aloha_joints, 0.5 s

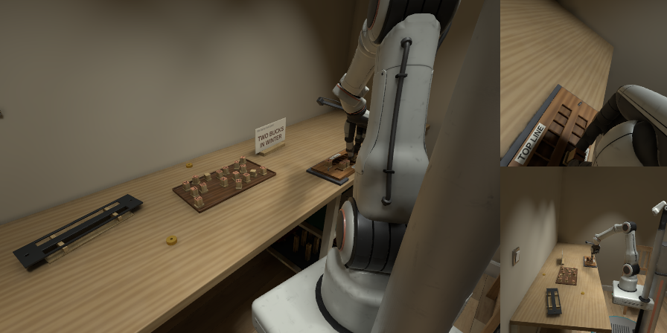R joints 44 10 112 -54 40 60, 434 -462 862, 0 -2 -100, 13 -99 2, 4, tips 22 48 176, 22 82 178, 9 64 89, -14 61 80, -31 59 72. Torso joints 376. Base. Camera -101 355 1264, 75 -48 -46, -54 -84 -2
[0.772, 0.177, 1.959, -0.938, 0.690, 1.044, 0.03, 0.022, 0.048, 0.176, 0.022, 0.082, 0.178, 0.009, 0.064, 0.089, -0.014, 0.061, 0.080, -0.031, 0.059, 0.072, 0.376, 0.000, 0.000, 0.000]

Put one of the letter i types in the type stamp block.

[0.773, 0.200, 1.979, -0.976, 0.653, 1.110, 0.00, 0.022, 0.054, 0.175, 0.023, 0.075, 0.176, 0.009, 0.064, 0.090, -0.014, 0.061, 0.080, -0.031, 0.059, 0.073, 0.376, 0.000, 0.000, 0.000]
